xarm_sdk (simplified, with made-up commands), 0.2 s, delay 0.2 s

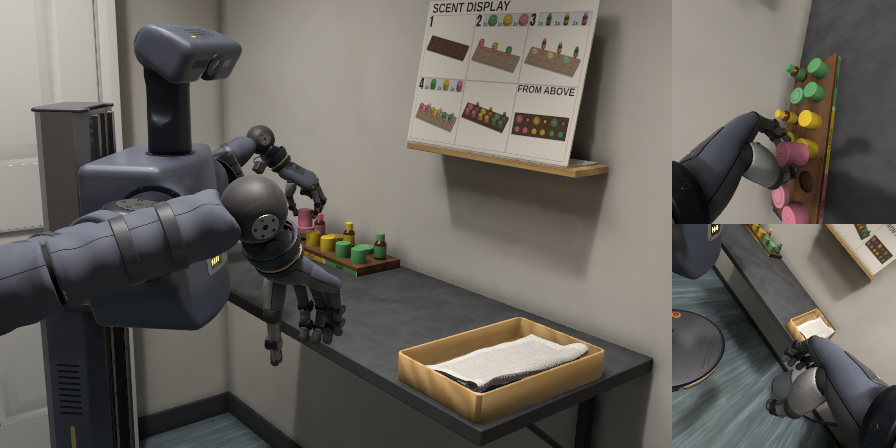R 304 -323 973, 0 0 -100, 39 92 0, 62, tips 15 9 125, 21 85 125, 4 85 126, -13 86 122, -27 88 109. L 181 682 912, 2 30 -95, -100 6 0, 32, tips 16 -25 124, 24 -72 126, 6 -71 125, -10 -43 56, -22 -42 51. Base. Camera 436 -1190 1342, -9 97 -24, 100 9 1
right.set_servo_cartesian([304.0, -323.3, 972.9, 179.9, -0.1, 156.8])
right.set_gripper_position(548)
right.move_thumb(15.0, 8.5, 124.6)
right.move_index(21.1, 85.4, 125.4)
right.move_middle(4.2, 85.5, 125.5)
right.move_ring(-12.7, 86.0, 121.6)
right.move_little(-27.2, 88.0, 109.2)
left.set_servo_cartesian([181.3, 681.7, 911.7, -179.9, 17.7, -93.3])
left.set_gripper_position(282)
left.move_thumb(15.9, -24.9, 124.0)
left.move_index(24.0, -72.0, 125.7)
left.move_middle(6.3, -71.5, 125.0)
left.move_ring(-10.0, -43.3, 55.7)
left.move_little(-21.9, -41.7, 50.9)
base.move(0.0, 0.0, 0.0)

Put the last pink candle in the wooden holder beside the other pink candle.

right.set_servo_cartesian([304.0, -323.5, 972.8, 179.9, -0.1, 156.9])
right.set_gripper_position(551)
right.move_thumb(15.1, 8.8, 124.6)
right.move_index(21.1, 85.6, 125.4)
right.move_middle(4.2, 85.6, 125.6)
right.move_ring(-12.6, 86.2, 121.7)
right.move_little(-27.1, 88.0, 109.2)
left.set_servo_cartesian([158.1, 710.3, 912.2, -180.2, 17.2, -91.4])
left.set_gripper_position(153)
left.move_thumb(16.9, -36.9, 121.0)
left.move_index(23.3, -66.1, 124.8)
left.move_middle(6.1, -65.3, 122.6)
left.move_ring(-10.1, -43.6, 55.6)
left.move_little(-21.2, -40.8, 51.7)
